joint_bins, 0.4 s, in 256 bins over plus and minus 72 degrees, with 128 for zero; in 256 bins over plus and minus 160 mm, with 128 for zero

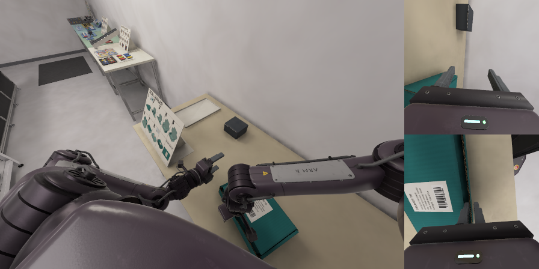R joints 90 7 -117 118 -70 -15 148, 288 -21 101, 7 -6 -100, -77 63 -9, 11. L joints 16 61 -84 126 49 -18 -57, 430 103 182, 89 -40 -24, 22 -9 97, 80. Torso joints 869. Base. Head 26 49. Camera 125 36 717, 59 29 -75, 43 -90 0

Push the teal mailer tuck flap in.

126 128 126 126 130 126 126 25 128 128 128 128 128 128 128 185 128 128 128 128 128 128
